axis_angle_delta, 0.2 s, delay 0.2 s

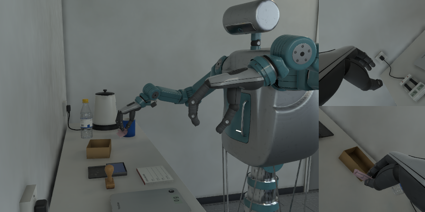R 542 -342 104, 19 0 -98, 98 2 19, 0, tips 15 38 125, 21 52 125, 4 54 125. L 467 511 312, 34 -6 -94, -93 16 -34, 40, tips 15 -19 125, 21 -74 125, 4 -74 125. Camera 719 1109 454, -23 -96 -16, -97 24 0

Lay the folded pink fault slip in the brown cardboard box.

right position: 8.7 2.9 0.3; rotation: 0.00 -0.08 -1.00 12.5; gripper: 0.0; thumb: 0.0 0.2 -0.1; index: 0.0 -0.2 -0.1; middle: 0.0 0.0 0.0
left position: 0.0 0.0 0.0; gripper: 4.0; thumb: -0.1 0.0 0.0; index: 0.0 -0.1 -0.1; middle: 0.0 0.0 0.0
